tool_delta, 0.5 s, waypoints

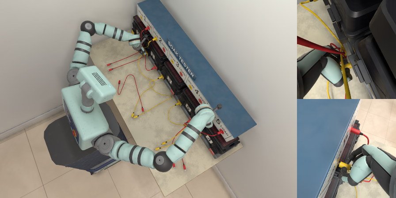R 349 1027 313, 18 75 64, 30 57 -76, 2, tips 14 27 91, 16 45 93, 6 38 52. L 6 1213 850, 65 70 -30, 45 -67 -60, 1, tips 11 -30 90, 15 -47 92, 5 -38 53. Base. Camera 1265, 2 93 38, 100 -2 0

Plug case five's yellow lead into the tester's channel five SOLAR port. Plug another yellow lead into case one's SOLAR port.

R506499507500500500498t504526483i506477479m500500499 L505502502500500501499t508477484i506523481m500500500 B500500500
